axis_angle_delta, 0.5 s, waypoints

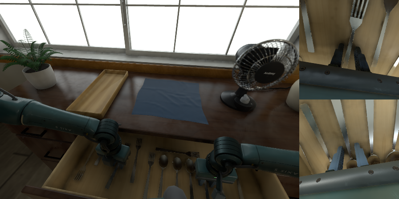R 325 -157 12, 0 0 -100, -2 100 0, 27. L 336 180 12, 0 0 -100, -16 -99 0, 27. Base. Camera 113 14 541, 77 13 -62, 16 -99 0

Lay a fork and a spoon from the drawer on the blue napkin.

right position: 0.0 0.0 -0.3; gripper: 0.0
left position: 0.0 0.0 -0.2; rotation: 0.91 0.07 -0.40 0.5; gripper: 0.0
